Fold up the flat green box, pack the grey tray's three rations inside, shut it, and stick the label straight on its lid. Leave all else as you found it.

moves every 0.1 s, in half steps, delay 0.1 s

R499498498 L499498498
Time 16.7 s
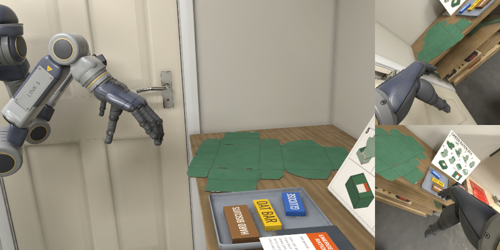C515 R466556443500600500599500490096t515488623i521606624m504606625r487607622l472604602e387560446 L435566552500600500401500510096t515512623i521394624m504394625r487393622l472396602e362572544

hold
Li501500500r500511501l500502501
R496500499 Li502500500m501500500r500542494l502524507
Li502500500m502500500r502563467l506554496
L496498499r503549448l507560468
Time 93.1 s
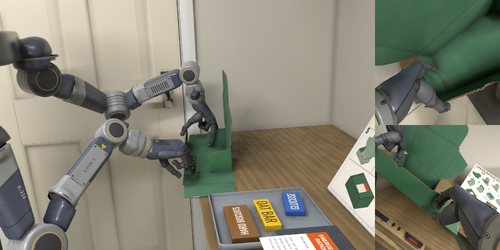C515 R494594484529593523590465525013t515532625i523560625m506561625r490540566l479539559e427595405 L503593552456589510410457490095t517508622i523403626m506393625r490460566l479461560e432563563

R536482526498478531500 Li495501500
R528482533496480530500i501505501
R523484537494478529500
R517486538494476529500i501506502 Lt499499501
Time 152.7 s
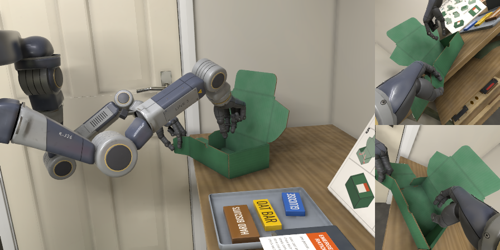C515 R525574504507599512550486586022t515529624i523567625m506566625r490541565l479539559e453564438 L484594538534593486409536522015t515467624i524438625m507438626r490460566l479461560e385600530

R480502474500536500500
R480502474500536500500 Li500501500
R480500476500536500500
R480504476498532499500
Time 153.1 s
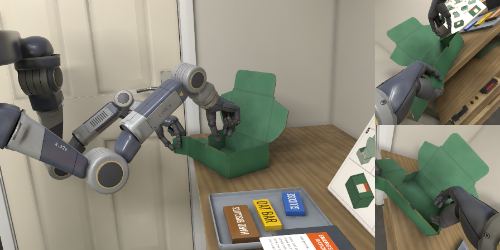C515 R520574498511599510574485566027t515526624i523568625m506567625r490540566l478539560e447574436 L484594538534593486409536522014t515467624i524438626m507439626r490460566l479461560e385600530

R483512479498530499500 Li500500499
R488522484500524500500
R491534489499514502500
R494546492499508502500 Lm499500499
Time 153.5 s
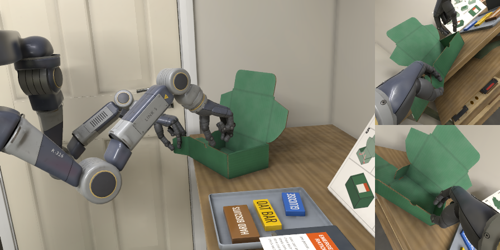C515 R518577494513599507585485551027t515526624i523568625m506567625r490540566l478539560e443578436 L484594538534593486409536522013t515467624i524439625m507439626r490460566l479461560e385600530

R497556495
R498546499
R498520499
Li499499500m501500500
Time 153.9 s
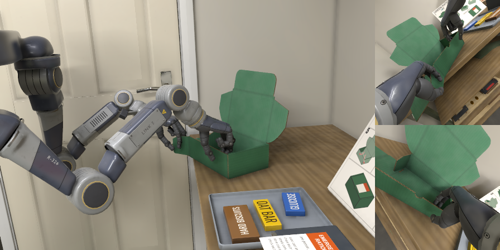C515 R517588493512599507587486548027t515526624i523568625m506567625r490540566l478539560e439582433 L484594538534593486409536522014t515467624i524439625m506439625r490460566l479461560e385600530

hold
R499498498
Rt500505500i500496500m500495500 Li500499501
R500498500
Rt500505500i500496500m500495500
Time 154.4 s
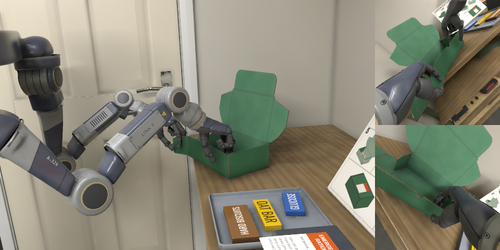C515 R517588493512599507587486548025t515527624i523567625m506566625r490540566l478539560e439582433 L484594538534593486409536522014t515467624i523438625m506438625r490460566l479461560e385600530

Rt500504500i500495500m500495500
Rt500504500m500495500
Rt500504500i500495500m500495500 Li501500500m500500501
Rt500504500i500495500m500495500
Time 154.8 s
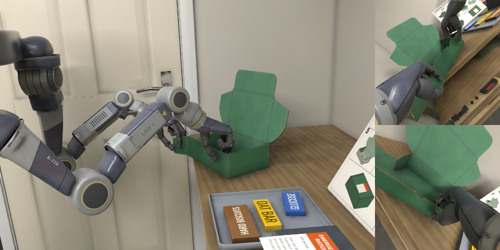C515 R517588494512599507587486548012t515533624i523561625m506559625r490540566l478539560e439582433 L484594538534593486409536522014t515467624i523438626m506438625r490460566l479461560e385600530

Rt500504500i500495500m500495500
Rt500504500i500495500m500494500
Rt500504500i500495500
Rt500505498i500498499m500497498 Li499500499m500500499
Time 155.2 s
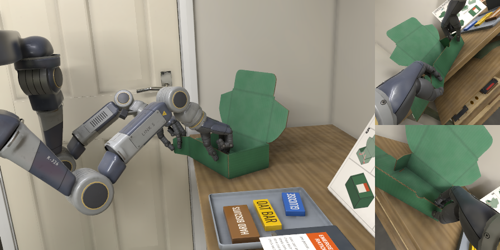C515 R517588494512599507587486548001t515537625i524554626m507553626r490540566l478539560e439582433 L484594538534593486409536522014t515467624i524438626m506438626r490460566l479461560e385600530

Rt501515494i498494497m499493495r500500497l501500498
Rt503525489i497490495m498488493
R488500491501504498500t503526488i497489495m498487493r500500497l501500497 L497498495500504500500
R473498478501512498500i498488495m499486492r500500497 L494498492500512500500
